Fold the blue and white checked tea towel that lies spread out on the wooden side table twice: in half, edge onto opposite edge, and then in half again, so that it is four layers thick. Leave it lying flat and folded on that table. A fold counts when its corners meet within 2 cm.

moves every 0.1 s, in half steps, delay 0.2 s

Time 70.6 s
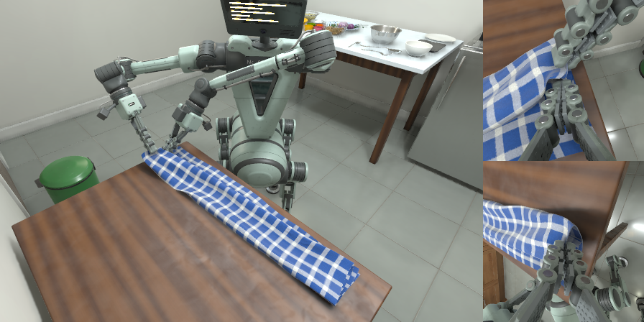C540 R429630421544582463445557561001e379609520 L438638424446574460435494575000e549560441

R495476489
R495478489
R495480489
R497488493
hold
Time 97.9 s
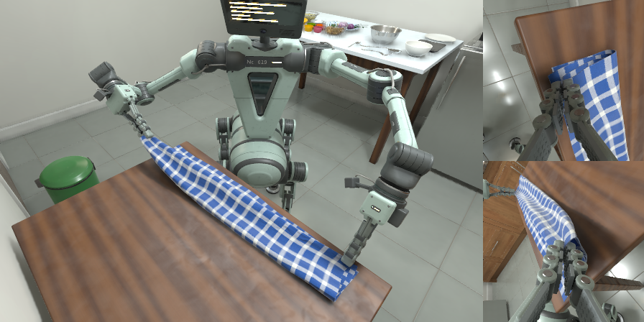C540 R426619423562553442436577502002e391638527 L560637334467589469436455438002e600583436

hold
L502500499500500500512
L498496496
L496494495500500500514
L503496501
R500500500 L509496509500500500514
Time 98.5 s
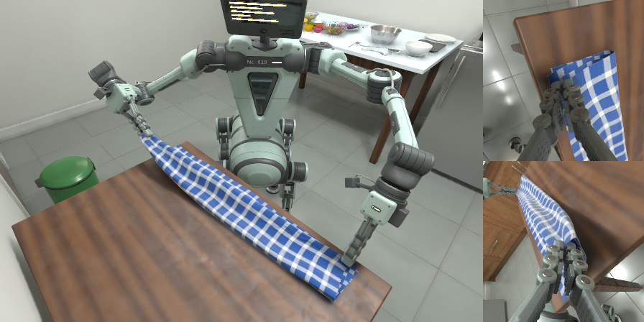C540 R426619424562553442436577501002e391638527 L560637334467589469436455438002e599583436

L513488518496500502500e543482518
L512478525494500505503
L507470539493500508500
L496466548493500508500
L483464554494500507500
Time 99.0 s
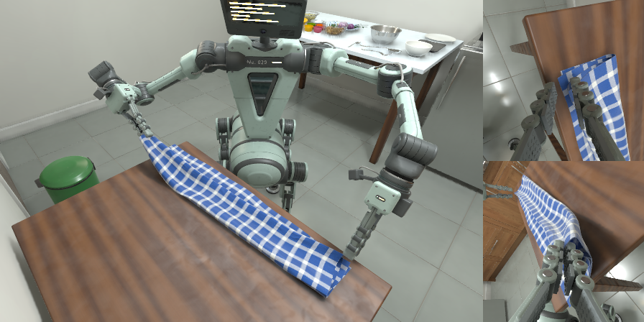C540 R426619424562553442436577502002e390638527 L563633338465587465437451439021e608580439

L468466556494500507505
L455470556495500509500
L447472557496502506500
L441476558496502506500
L436480562494500507505e515474519
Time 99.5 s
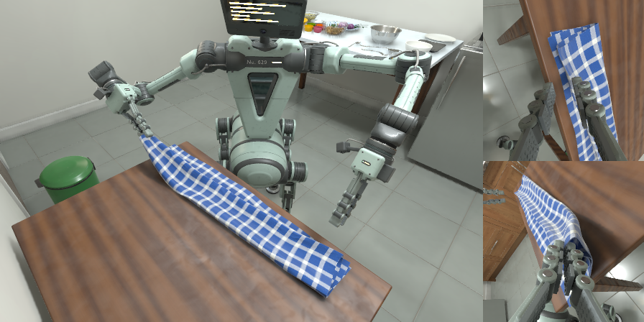C540 R426619424562553442436577502002e390638527 L555624353460582460441443442026e623574450

L431488566494500507500e513474518
L429492572493502508500e512482517
L429496572493502510500e506482513
L429498572495500509500
L428498573494500507500
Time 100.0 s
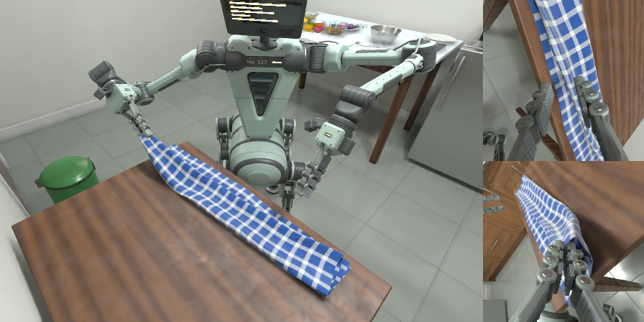C540 R426619424562553442436577502002e391638527 L536620371455576454445436447031e628568455

L428498573493502508504
L426498569493502510500
L423498568495500509505
L423500568494500507500
L423500568494500507500e460490474
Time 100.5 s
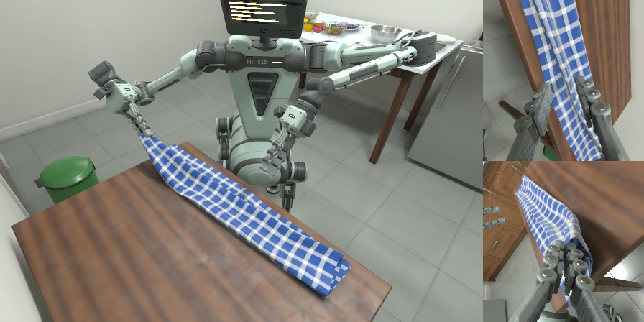C540 R426619424562553442436577502002e390638527 L516620391449570450450428452037e625563455

L422500564495500509500e451494470
L419500563494500507503e444502464
L418502561494500507500e434506462
L417502560493500508500e425508461
L417502555493502508500e420508464
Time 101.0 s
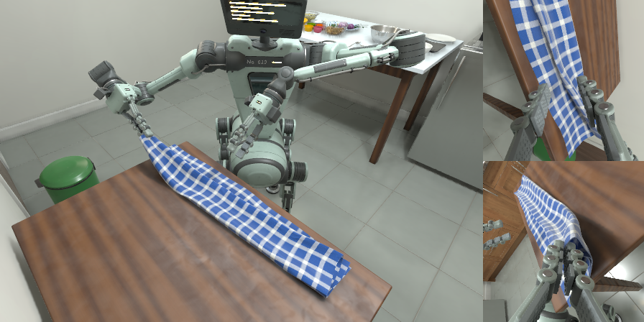C540 R426619424562553442436577502002e391638527 L494620409445563445455422456039e613561448

L417506553494502507500e412512465
L419510548496500506500e407516470
L425514543496500506503e410518477
L429518537496500506500e415520482
L434520534495500504504
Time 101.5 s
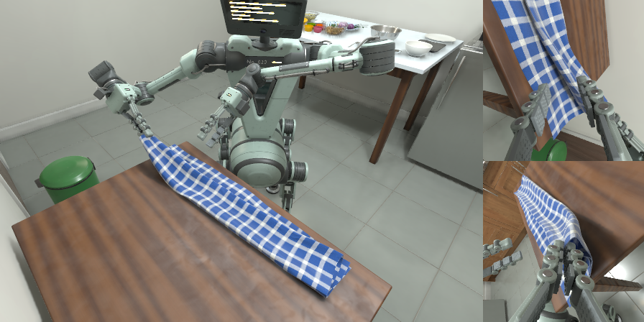C540 R426619424562553442436577502002e391638527 L471621424441556442460417461039e589563438

L439520530495502504500
L443520528495502504500
L445520525497500503500
L451518522497500503500
L471510513
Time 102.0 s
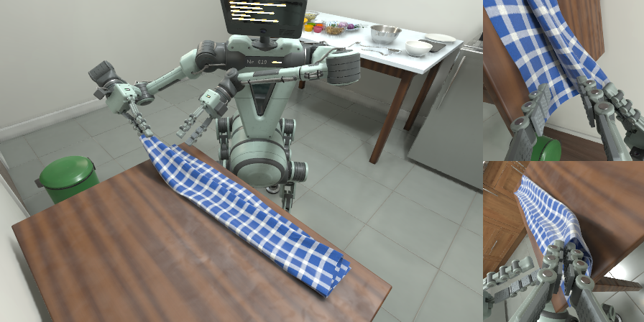C540 R426619424562553442436577502002e391638527 L454627432439552440463414464039e567570434

hold
hold
hold
hold
hold
R507508501
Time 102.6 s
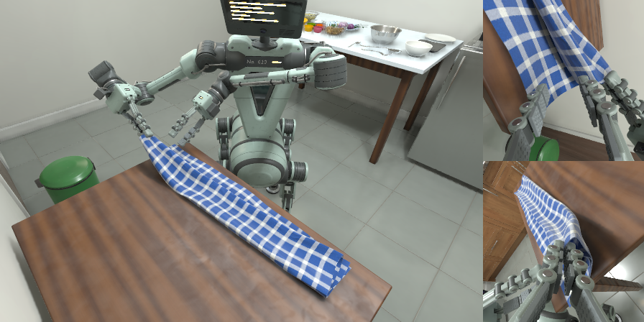C540 R426619424562553442436577502002e391638527 L449628435438550439464413465043e559573435

R514516502
R516522501
R513524500
R511526499
R508528499e506508513
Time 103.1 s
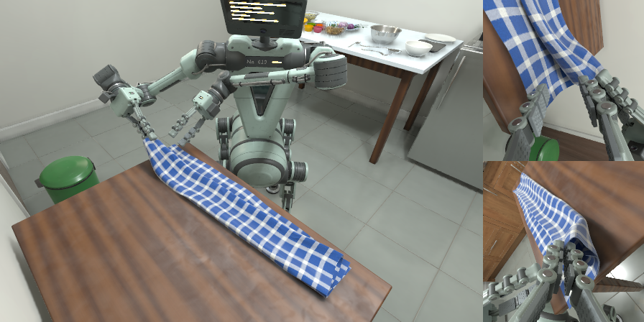C540 R429622424562553442436577502002e392640528 L449628435438550439464413465043e559573435

R505526498
R504522498
R503512497
R502504499
hold
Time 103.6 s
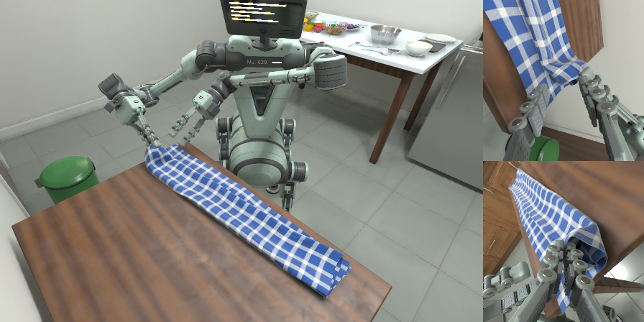C540 R431629423562553442436577502002e394642531 L449628435438550439464413465043e559573435

hold
R492500497 L488506499500500500460e488496503
R484498494 L477512497500500500460
R481498493 L470516496500500500460
R484498494 L471514494
R484498494 L472512491
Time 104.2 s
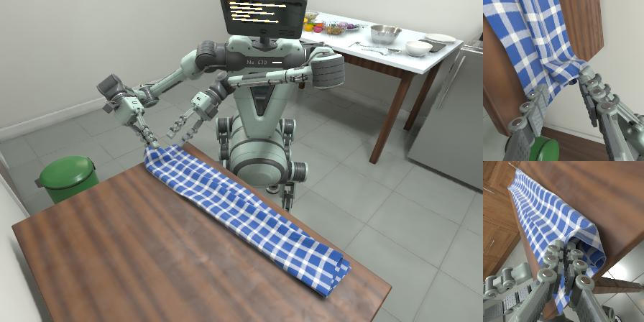C540 R430629423562553442436577502002e393642530 L447629434438550439464413465043e556573435

R484496494 L471512489500500500460
R489498496 L472510486
L475508485
L480508485
L480508485
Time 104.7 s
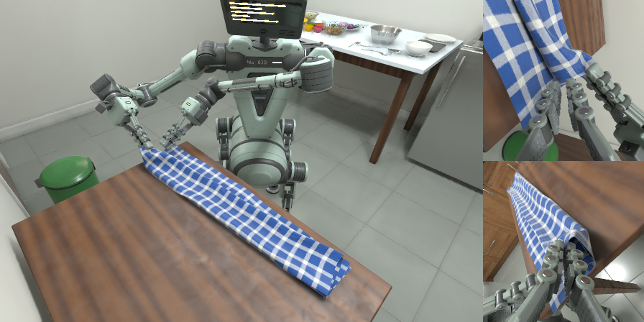C540 R425628421562553442436577502002e392641529 L438633431439550439464413465002e550576436

L482508484
L487510486
L492514493
L496518495
L497518499
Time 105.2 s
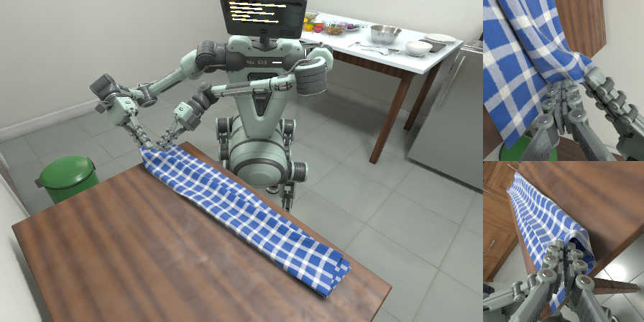C540 R425629421562553442436577502002e393641529 L433636427438550439464414465000e547579436

L500516500
L500510500
hold
hold
hold
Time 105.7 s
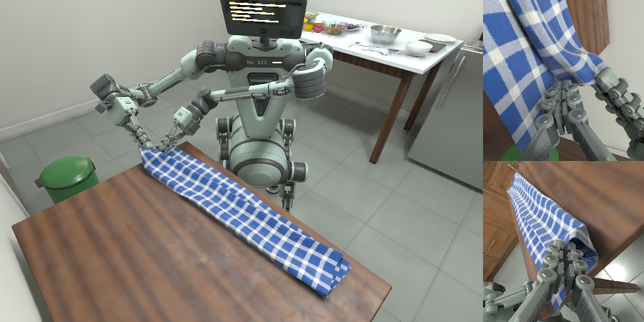C540 R425628421562553442436577502002e393641529 L432639427438550439464413465000e546581436

hold
R500498500 L502500504
R500496500 L503494507502500499514
R503494501 L507486515
R507492501 L509480520500500500524
R508490503 L509482520
R508490503 L508486518
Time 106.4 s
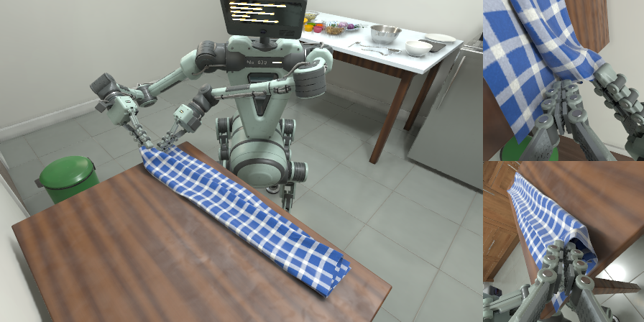C540 R426628421562553442436577502002e392641529 L433638429438550440464414465000e546580436

R506494504 L506492513
R505496502 L504498509
R503498501
hold
hold
